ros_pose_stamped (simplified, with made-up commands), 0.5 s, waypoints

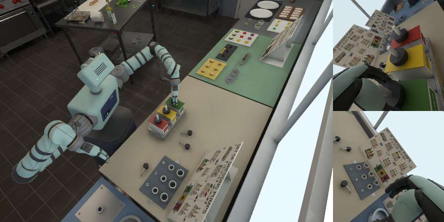R 337 -376 301, 0 0 -100, 100 -1 0, 57, tips 12 5 104, 20 74 105, 5 74 105. L 510 170 139, -1 1 -100, -41 91 1, 54, tips 12 -5 105, 20 -72 105, 5 -72 106. Base. Camera 768 -604 1019, -25 59 -77, 95 31 -7
right_pose: {position: {x: 0.3369, y: -0.3756, z: 0.3008}, orientation: {x: -0.712, y: -0.702, z: 0.002, w: 0.001}}
right_gripper: {position: 0.0567}
right_thumb: {thumb_x: 0.0125, thumb_y: 0.0046, thumb_z: 0.1043}
right_index: {index_x: 0.0200, index_y: 0.0739, index_z: 0.1054}
right_middle: {middle_x: 0.0055, middle_y: 0.0737, middle_z: 0.1054}
left_pose: {position: {x: 0.5098, y: 0.1695, z: 0.1394}, orientation: {x: 0.207, y: -0.978, z: -0.004, w: 0.003}}
left_gripper: {position: 0.0543}
left_thumb: {thumb_x: 0.0120, thumb_y: -0.0053, thumb_z: 0.1047}
left_index: {index_x: 0.0195, index_y: -0.0722, index_z: 0.1052}
left_middle: {middle_x: 0.0052, middle_y: -0.0723, middle_z: 0.1056}
base: {forward: 0.0000, left: 0.0000, turn_left: 0.000}

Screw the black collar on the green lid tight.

right_pose: {position: {x: 0.3367, y: -0.3757, z: 0.3008}, orientation: {x: -0.712, y: -0.702, z: 0.002, w: 0.001}}
right_gripper: {position: 0.0571}
right_thumb: {thumb_x: 0.0119, thumb_y: 0.0042, thumb_z: 0.1049}
right_middle: {middle_x: 0.0054, middle_y: 0.0736, middle_z: 0.1054}
left_pose: {position: {x: 0.5086, y: 0.1686, z: 0.1399}, orientation: {x: 0.677, y: -0.736, z: -0.001, w: 0.002}}
left_gripper: {position: 0.0572}
left_thumb: {thumb_x: 0.0128, thumb_y: -0.0054, thumb_z: 0.1047}
left_index: {index_x: 0.0201, index_y: -0.0742, index_z: 0.1052}
left_middle: {middle_x: 0.0052, middle_y: -0.0733, middle_z: 0.1056}
base: {forward: 0.0000, left: 0.0001, turn_left: 0.000}
